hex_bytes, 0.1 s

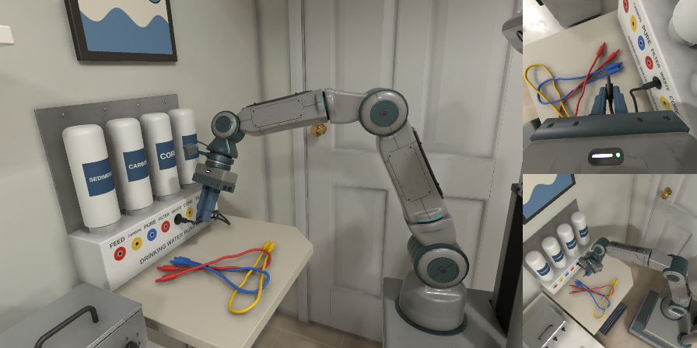R -161 315 708, -33 89 -30, -72 -3 70, 12. Base. Camera 424, -2 29 96, 100 6 0

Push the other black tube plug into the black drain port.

7997F17C17A48118D8F16800800800
